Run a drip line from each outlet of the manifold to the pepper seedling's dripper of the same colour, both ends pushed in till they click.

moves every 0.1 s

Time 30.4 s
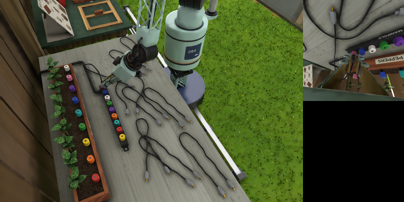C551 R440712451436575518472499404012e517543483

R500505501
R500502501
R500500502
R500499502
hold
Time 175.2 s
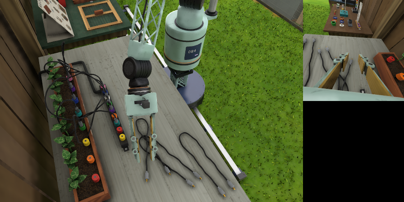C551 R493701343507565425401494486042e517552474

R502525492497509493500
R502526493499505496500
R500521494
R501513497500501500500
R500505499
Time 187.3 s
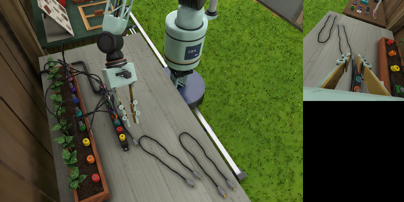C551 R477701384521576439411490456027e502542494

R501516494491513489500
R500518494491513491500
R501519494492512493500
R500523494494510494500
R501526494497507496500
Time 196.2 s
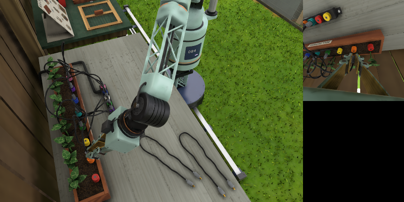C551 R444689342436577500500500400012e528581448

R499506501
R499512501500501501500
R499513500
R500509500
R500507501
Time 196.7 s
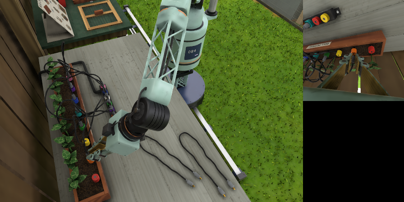C551 R444693342435576501499500400012e528583446

R500507500
R500508500
R500510500
R500511500
R500512500
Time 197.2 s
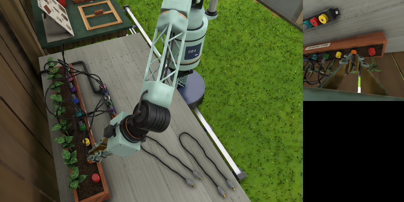C551 R444696342434575500499500400012e528584446

R500512500
R499508500
R499505500
R500502500
R500500500
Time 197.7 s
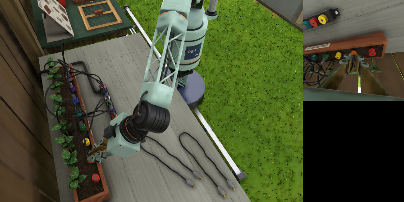C551 R444697342435576500499500400012e528584446

R500498500
hold
hold
hold
R500498500500500500514
hold
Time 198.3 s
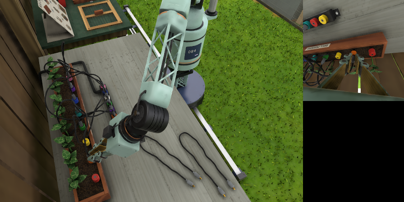C551 R444696342436577501499500400012e527584446

hold
hold
hold
hold
R506496500500499500500
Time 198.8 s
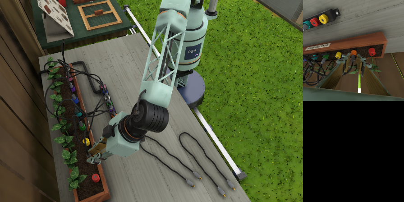C551 R444696342436577500499500400027e528584446

R515488501500498500500
R527477501500497500500
R537471500500496500500
R545468500500496500500
R551469499501495500500
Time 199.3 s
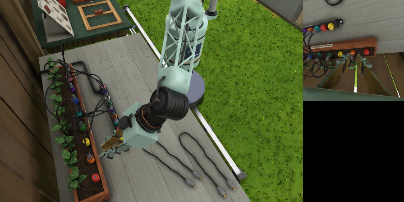C551 R460684342435576495506499400027e538571451

R554473498501495499500
R556478497500495497500
R555484496498497491500
R552490495495501481500
R545495495493504473500
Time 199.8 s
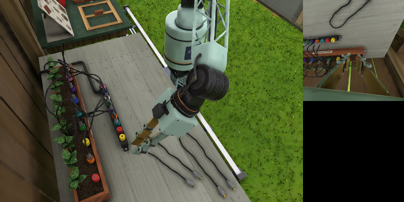C551 R490673340445583487512493401027e550558459

R539498494492505470500
R534503494492505469500
R532508494492506469500
R530510494492507470515
R529514493492508470500
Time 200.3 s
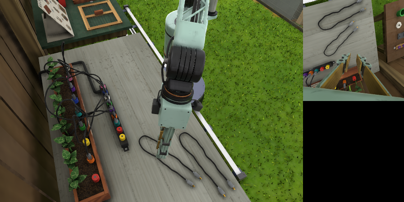C551 R510675336489597477492476403027e542553465

R526518493493508470500
R524520493494509470500
R522523494495510470500
R519525494495511471500
R517527494495512471500
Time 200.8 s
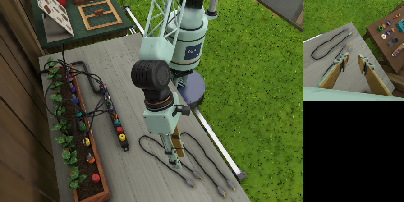C551 R523686333531588465462477410042e529558464

R516529494496513472500
R513531495497514473500
R511533495497513476500
R508533495498511481500
R506532495500506488500
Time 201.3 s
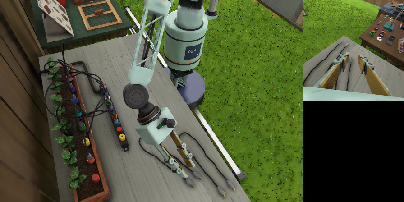C551 R531703330554567450435496424042e518571458

R505526496501502494500
R503517498
R501508499
hold
hold
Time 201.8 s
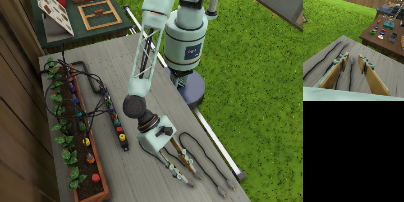C551 R533711329557565449434500425042e516577454

hold
R503511496500498499493
R507522492500496499500
R507527492500496500500
R506520496499497500500
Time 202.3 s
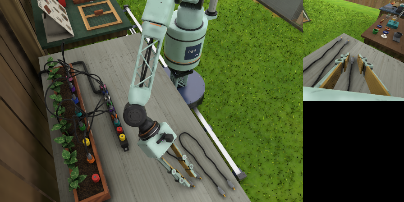C551 R535719327560565453438500422035e516585449

R502515498
R501512499
R501505499500500500500
R501502499
hold
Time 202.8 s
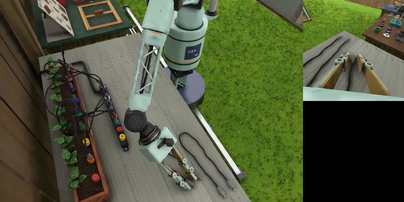C551 R536724326561564453439500421035e515589447

hold
R499500500500500500465
hold
R500500500
hold
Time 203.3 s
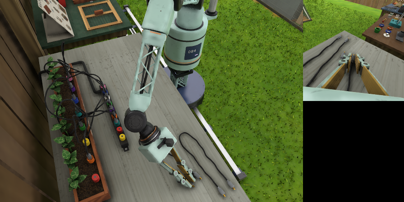C551 R536724326561564453439500421014e515590447

hold
hold
hold
hold
R501489504
R503479510500500501500
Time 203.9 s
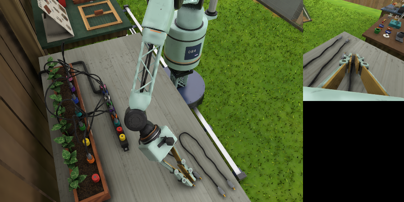C551 R536721327561564453438500421013e515588448

R504473520502497506500
R505476528506493512500
R504480532508490517500
R502484531509489521500
R499488531509489522500
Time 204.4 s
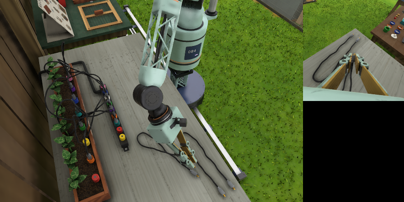C551 R538710342547582466451492413013e525568457

R495489534509489522500
R490490536509489522500
R486490536508490523500
R481490537508490524500
R476492536508491524500
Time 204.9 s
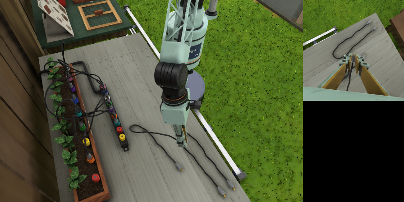C551 R531704362516597483472488405013e538551467

R470493534508491524500
R465494531508491524500
R459494527507491525500
R455495522507491525500
R452495516506492525500
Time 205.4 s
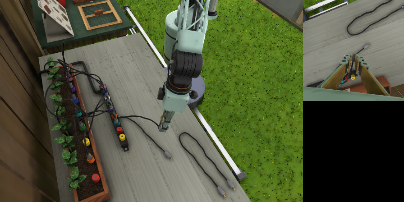C551 R510701378478597493493491401013e545544473

R449496510505492525500
R448498505504491525500
R449500499504491524500
R451502494503493522500
R455504491502494519500
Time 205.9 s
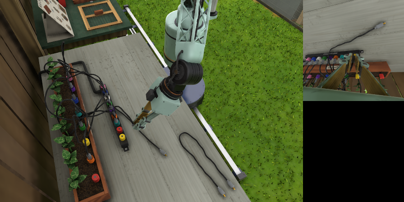C551 R482701379445583494510499401013e545548469

R464505490500496514500
R473506491499499509500
R482506493
R490505496499501502500
R496502498
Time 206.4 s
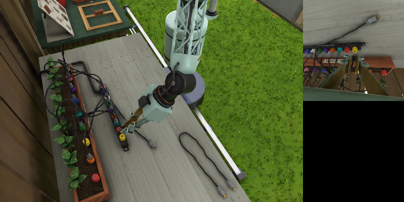C551 R472704376436577493511500401013e542555463

hold
hold
hold
R499506499500499500500
R498512498
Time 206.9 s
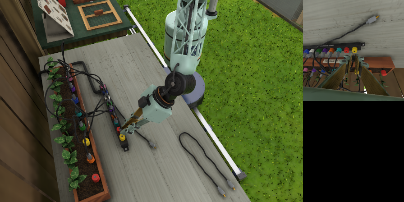C551 R471705376436577492512500401013e542555463

R498512499
R500509500
R501507500
R500508500
R500508500
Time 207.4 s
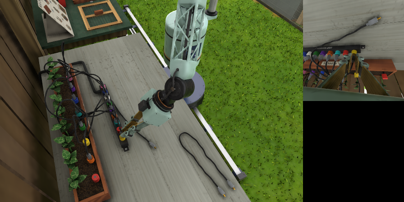C551 R471710375436576492512500401013e541558460

R500509500
R500511500
R499513500
hold
hold
